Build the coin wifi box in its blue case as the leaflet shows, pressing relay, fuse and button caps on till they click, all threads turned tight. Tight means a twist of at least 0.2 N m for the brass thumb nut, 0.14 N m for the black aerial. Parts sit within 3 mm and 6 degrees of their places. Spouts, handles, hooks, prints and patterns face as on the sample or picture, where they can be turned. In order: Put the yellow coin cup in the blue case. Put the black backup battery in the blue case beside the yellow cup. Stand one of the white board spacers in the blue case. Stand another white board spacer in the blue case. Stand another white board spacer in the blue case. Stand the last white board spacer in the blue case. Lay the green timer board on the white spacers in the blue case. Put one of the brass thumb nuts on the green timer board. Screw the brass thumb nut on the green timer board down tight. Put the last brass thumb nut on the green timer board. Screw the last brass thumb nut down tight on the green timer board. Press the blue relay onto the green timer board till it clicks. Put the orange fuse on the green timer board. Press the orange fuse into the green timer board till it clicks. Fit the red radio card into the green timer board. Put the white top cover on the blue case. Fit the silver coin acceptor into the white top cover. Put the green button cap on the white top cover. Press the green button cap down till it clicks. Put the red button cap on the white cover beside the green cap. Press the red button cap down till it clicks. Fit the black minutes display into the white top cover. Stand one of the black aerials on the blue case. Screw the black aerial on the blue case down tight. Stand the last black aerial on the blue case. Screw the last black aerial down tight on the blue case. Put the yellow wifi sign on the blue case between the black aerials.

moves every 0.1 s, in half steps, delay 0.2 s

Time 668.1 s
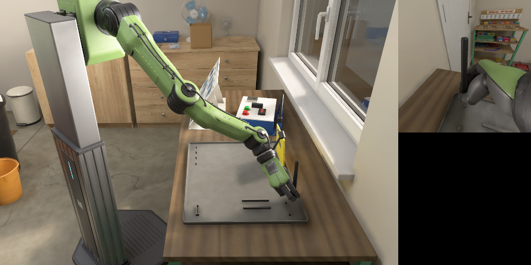C530 R578680459556583497498498400018t515530624i524562625m507564625r490542558e488607491

R498464499e504456509
R500478500e506472510
hold
hold
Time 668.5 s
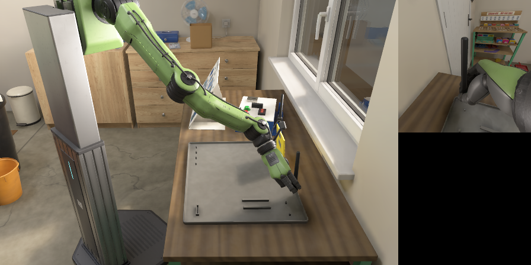C530 R578672458556583498498499400018t515530624i524562625m507564625r490543556e488597492

hold
hold
hold
hold
hold
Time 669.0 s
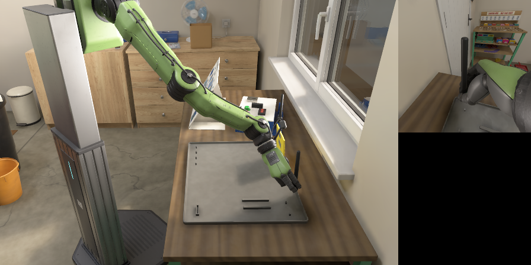C530 R578672459556583498498499400018t515530624i524562625m507564625r490543556e488596493

hold
R501494482499494497500
R502488464496486495500
R503480446495478493500
R505474440495474493500
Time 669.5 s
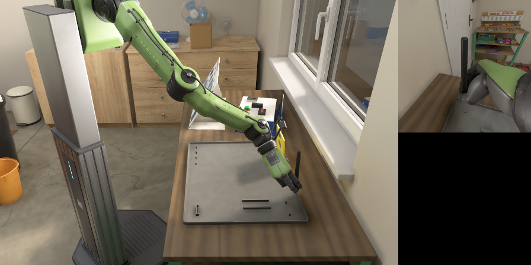C530 R579671456557582499501498400018t515530624i524562625m507564625r490543556e488595492

R505466436493470492500
R502460437493466492500
R501454443495464493500
R499452451496464495500
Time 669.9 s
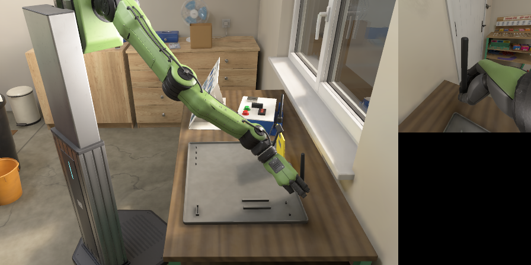C530 R580665444561579507521493402018t515530624i524562625m507564625r490543556e486591485

R496450459495464497500
R495448465497462498500
R491446472496462500500
R489446480497462501500
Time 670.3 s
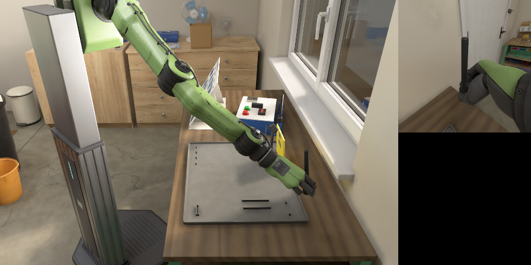C530 R579655435560577521545489412018t515530624i524562625m507564625r490543556e484585476

R485446487498464503500
R483446493500464504500
R480446498499462506500
R477446503500462507500
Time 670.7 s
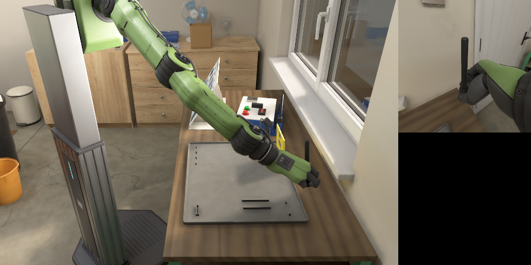C530 R576644431551579534568488427018t515530624i524562625m507564625r490543556e484577471

R475446507499464509500
R472446509501464510500
R469448514502464513500t501514496i499493498m499491497r500501500
R467448518502466513500t501515495m499491496
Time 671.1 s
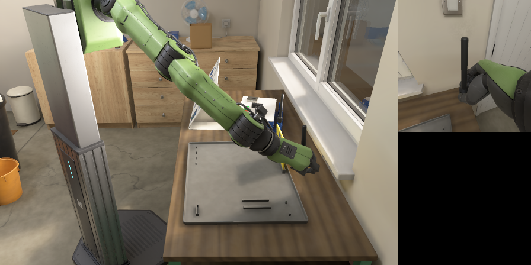C530 R571633432536581546585492448018t515530624i524562625m507564625r490543556e485570468

R468452519502468513500t502517495i498492497m499490496
R471456518502472513500t502520494i498491497
R475464515503478511500m499490496
R479472513502482508500
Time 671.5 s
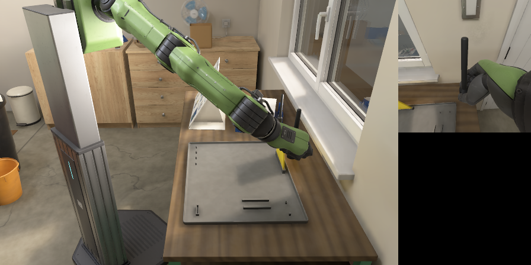C530 R564623435516583553595501470017t515530624i524561625m506563625r490543556e486563467

R486486508501490505500t501513496i499494498m500493497
R495494504
hold
hold
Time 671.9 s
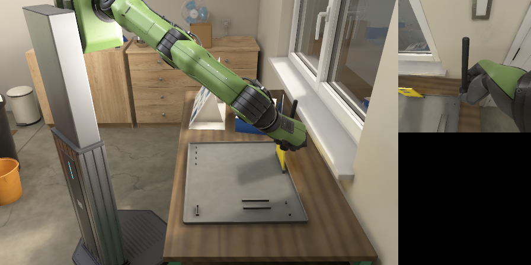C530 R560618437506583555598507480017t515530624i524561625m506564625r490543556e487560466

hold
B500500505
B500500515
B500500528
R501500505 B500500539
R503500507 B500500549
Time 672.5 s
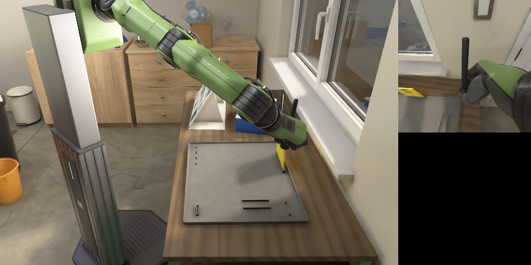C530 R562618440505583556598507481018t515530624i523561625m506563625r490543556e489560468

B500500557
R500498503 B500500565
Rt500513496 B500500572
R500498503 B500500577
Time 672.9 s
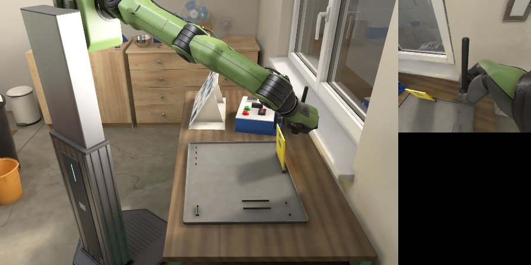C530 R575618464497583556600507495018t515530624i523561625m506563625r490543556e499560481

B500500580
B500500582
B500500583
B500500581
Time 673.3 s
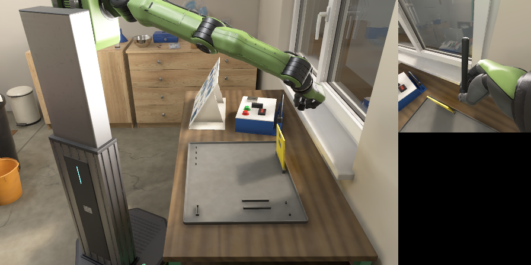C530 R590618505485583554598507516018t515529624i523561625m506563625r490543556e512560506

B500500577
B500500572
B500500567
B500500560
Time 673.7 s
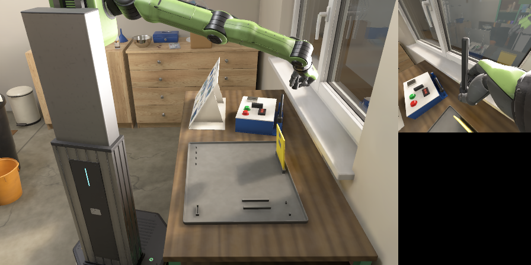C530 R595618553473583549592507539018t515529624i523561625m506563625r490543556e519560534

B500500551
B500500540
R499498496 B500500530
R499498494 B500500519
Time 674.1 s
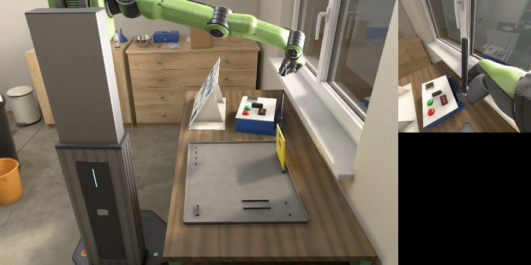C530 R592618588465583543583507555018t515529624i523561625m506563625r490543556e520560556

hold
R499500496 B503500501
B508500499
B514500499
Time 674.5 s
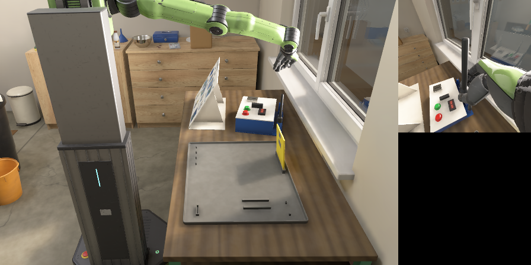C530 R589618600462583541580507560018t515529624i523561625m506563625r490543556e520560564

B520500500
B527500500
B532500500
B537500500
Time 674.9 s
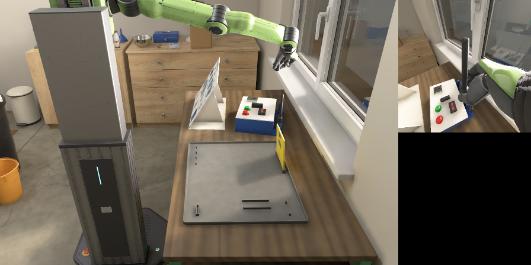C530 R589618604462583541580507560018t515529624i523561625m506563625r490543556e519560569

B542500500
B548500500
B553500500
B557500500
